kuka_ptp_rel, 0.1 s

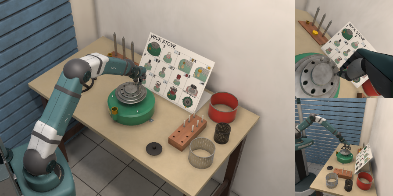R joints -28 42 86 11 0, 657 330 186, 5 3 -100, 88 46 6, 0, tips 15 37 124, 16 54 126, 7 45 64. Torso joints 667. Base. Camera -6 -870 1427, 36 61 -70, 86 -51 0

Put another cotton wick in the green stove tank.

PTP_REL {A1 0.03, A2 0.58, A3 0.11, A4 -0.70, A5 -0.02}
SET_thumb({thumb_x -0.4, thumb_y -1.3, thumb_z 0.1})
